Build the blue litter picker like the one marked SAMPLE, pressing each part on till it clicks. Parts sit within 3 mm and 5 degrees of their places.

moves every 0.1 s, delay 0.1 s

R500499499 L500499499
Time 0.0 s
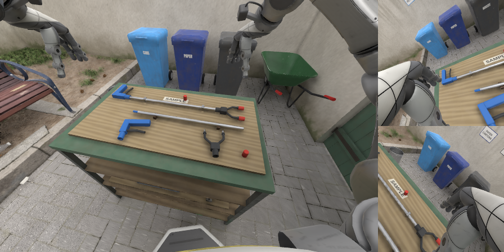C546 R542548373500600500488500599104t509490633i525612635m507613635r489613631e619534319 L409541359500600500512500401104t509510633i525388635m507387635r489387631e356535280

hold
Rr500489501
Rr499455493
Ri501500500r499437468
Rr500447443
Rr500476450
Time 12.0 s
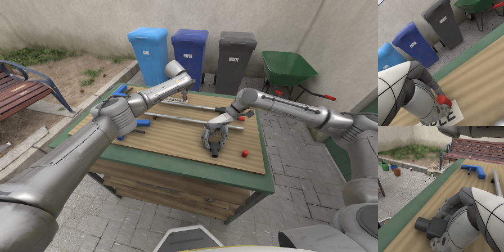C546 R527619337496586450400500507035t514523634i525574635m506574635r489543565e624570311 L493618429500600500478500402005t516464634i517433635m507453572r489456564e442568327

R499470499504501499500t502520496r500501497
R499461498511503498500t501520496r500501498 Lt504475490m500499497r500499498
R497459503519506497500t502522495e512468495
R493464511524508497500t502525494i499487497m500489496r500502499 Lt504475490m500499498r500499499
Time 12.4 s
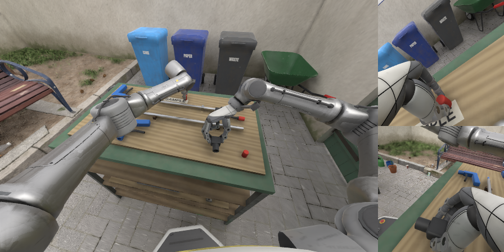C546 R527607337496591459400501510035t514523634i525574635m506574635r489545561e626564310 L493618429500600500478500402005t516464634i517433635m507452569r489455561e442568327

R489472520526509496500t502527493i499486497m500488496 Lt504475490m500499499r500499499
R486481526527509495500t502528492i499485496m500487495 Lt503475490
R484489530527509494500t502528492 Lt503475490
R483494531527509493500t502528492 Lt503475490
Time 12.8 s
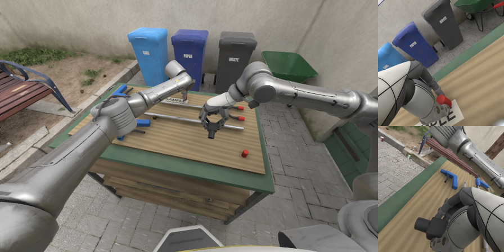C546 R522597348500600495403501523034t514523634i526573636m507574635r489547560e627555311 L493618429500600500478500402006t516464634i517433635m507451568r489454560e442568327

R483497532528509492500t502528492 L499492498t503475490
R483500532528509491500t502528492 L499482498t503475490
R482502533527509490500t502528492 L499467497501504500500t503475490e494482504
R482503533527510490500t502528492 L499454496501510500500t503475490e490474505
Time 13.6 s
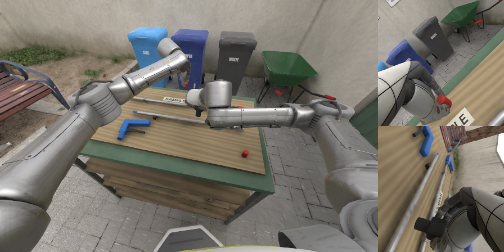C546 R511597379533574559412500548034t514523634i526573636m507574635r489547560e604569327 L494592424500600504455503411006t516464634i517433635m507451568r489454560e432557328

R487523522520507488500t503528492 L506462450502524499500t503475490e464492495
R492528512514505491500t503528492 L507468449501524499500t503475490e468492493
R497529504508503494500t503528492 L507474451501522499500t503475490
R500525500t503528492 L506481457501518499500t503475490
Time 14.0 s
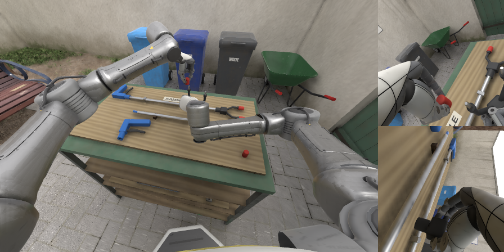C546 R507605387548552571417500556034t514523634i526573636m507574635r489547560e591579330 L497577405502600508428507431006t516464634i517433635m507451568r489454560e417554326

R501517499t503528492 L504494469500513499500t503475490
Rt503528492 L502506483499507499500t503475490
R500502499t503528492 L500511494498503499500t503475490
Rt503528492i497485496 L500508498t503475490
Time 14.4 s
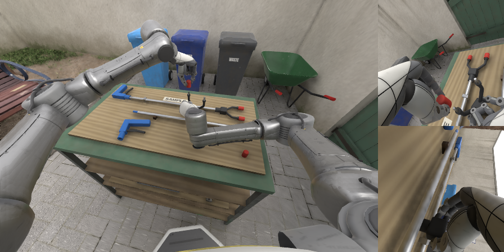C546 R507611388549550571417501556034t514523634i526573636m507574635r489547560e590583329 L498576395505599509419509442006t516464634i517433635m507451568r489454560e410555324

Rt503528492 Lt503475490
Rt503528492 Lt503475490
Rt503528492 Lt503475490
Rt503528492 L500500499499500500500t503475490
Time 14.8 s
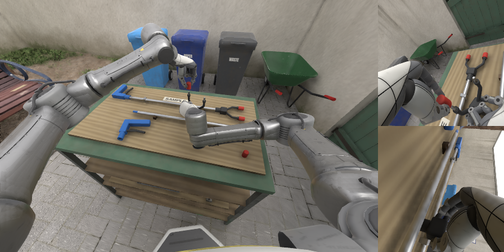C546 R507611387549551571417501556034t514523634i525574636m507574635r489547560e590583329 L498578394505600508419509443006t516464634i517433635m507451568r489454560e409556324

Rt503528492 L500504499498500501500t503475490
Rt503528492 L500506499497500501500t503475490
Rt503528492 L500508499t503475490
Rt503528492 L500508499499500500500t503475490
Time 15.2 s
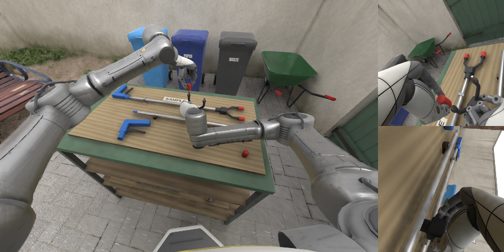C546 R507612387549551571417501556034t514523634i525574636m507574635r489547560e590583329 L499580394504600504418506442006t516464634i517433635m507451568r489454560e410556324

Rt503528492 L500508498t503475490
Rt503528492 L500508499t503475490
Rt503528492 L500508499t503475490
Rt503528492 L500507499t503475490
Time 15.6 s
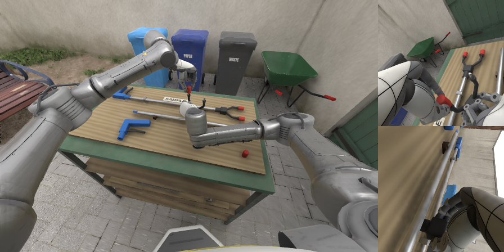C546 R507612387549551571417501556034t514523634i525574636m507574635r489547560e590583329 L499583394504600504418506442006t516464634i517433635m507451568r489454560e411558324

Rt503528492 L500507498t503475490
R500499499501500500500t503528492 L500506498t503475490
Rt503528492 Lt503475490
Rt503528492 Lt503476490
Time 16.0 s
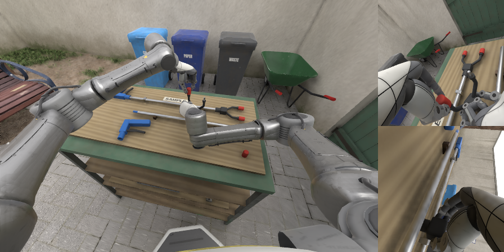C546 R507612387549550571417501556034t514523634i525574636m507574635r489547560e590584329 L499585395504600504418506442006t516464634i517433635m507451568r489454560e411559324

Rt503528492 Lt503476491
Rt503528492 L500502499t503475491
Rt505540485i498479493m499481492 L500501499t501487496i502514495
Rt507548479i497474491m498477490 L500499498t500499500i500500501
Rt507550478i496472490m498475489 Lt500501500i500499500
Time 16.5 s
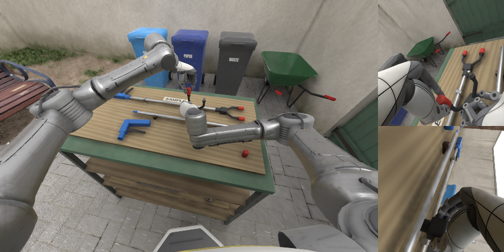C546 R507611388549550571417501556034t514524634i526573636m507574635r489547560e590584329 L499585395504600504418506442006t516465634i517433635m507451568r489454560e411559324

Rt507550478 L500499498
Rt507549478 Lt500501500i500500499
Rt507549477
Rt507550477i498472489 L500495499t499505500i500496500m500500501r500500501
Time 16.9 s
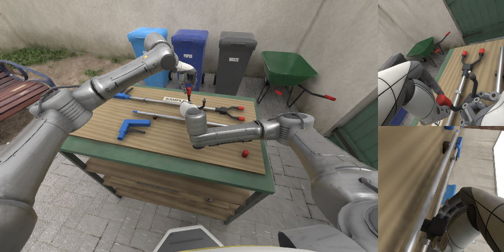C546 R507612387549550571417501556033t514524634i524574636m505573635r489547560e590584329 L499585394504600504418506442009t516466634i517430635m507451568r489454560e410559324

Rt507549477 L500488499499501500500t499509500i500492500m500500502r500502505
Rt506549477 L502483501497501501500t499507500m500502507r500503507
Rt506550477 L505481504494500501500i499498500m500502508r500503507
Rt506549477 L511485508491500501500i500501500m500501508r500501506
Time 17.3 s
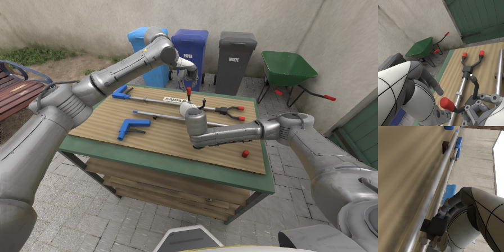C546 R507611387549550571417500556033t514524634i526573636m506573635r489547560e590584329 L499580395504600501418504443020t515474634i517423635m507453572r489456566e412556325

Rt506549477 L515492511489500501500m500500506
Rt506550477 L515499510491500501500i500501500m500500502
Rt506549477 L509502505m500500502
Rt506549477 L502505501499500500500r500500501
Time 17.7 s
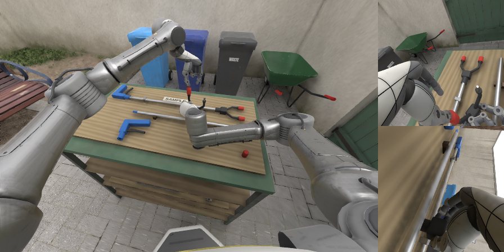C546 R507612387549550571417500556033t514524634i526573636m506573635r489547560e589584329 L505578398502599487418495443019t515474634i516424635m507453579r489457571e424550328

Rt506549477 L499507499
Rt506549477 L499510498
R499499499t506549477 L500512498
R499499499500500500500t506549478 L500514498
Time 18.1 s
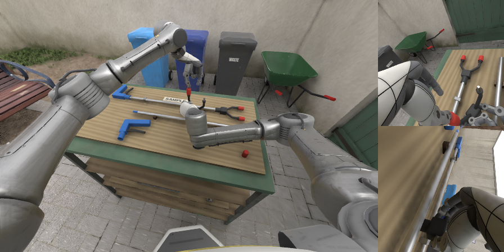C546 R507612388549550571417501556033t514524634i526573636m506574635r489547560e590584329 L505580399502599487418495443020t514474634i516424635m507453580r489457571e426550329

Rt506549478 L501515498
Rt506549477 L500512498
Rt506549477 L500512498t500499501
Rt506549477
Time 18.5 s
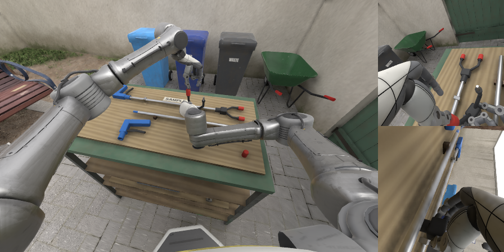C546 R507612388549550571417501556033t514524634i526573636m506574636r489547560e589584330 L505582400501599487418494443020t514475634i516424635m507453580r489457571e426551329

Rt506549477
Rt506549477
Rt506549477 L500504498500500499500t500503501i500496500
Rt506549477 L500490498t499506500i500493500
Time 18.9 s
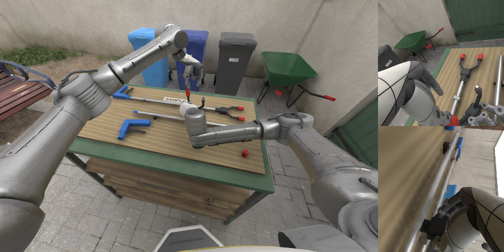C546 R507612388550550571417502556033t514524634i526573636m506574636r489547560e589584330 L505581400501599487418493443021t514476634i516424635m507453580r489457571e427551329

Rt506549477 L500477499501500500500t499508500
Rt506549477i496472489 L499469498e502479501
R500493498t506549477 L499472497t500501500
R500482499t506549477e500488505 L499479498
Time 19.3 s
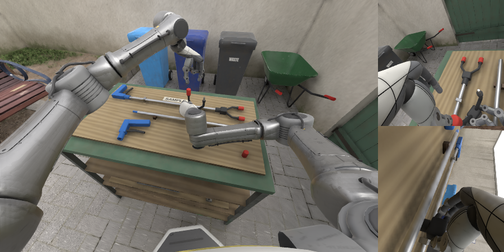C546 R507612387549550571417501556033t514524634i526573636m506574636r489547560e589584329 L505573399500599487418493443031t513483634i516417635m507453580r489457571e427546329

R507470498t506549477e509481505 L499487499
R521464497500498500500t506549477e525476499
R539468495500497501500t506549477e544475488
R554478494501496501500t506549477
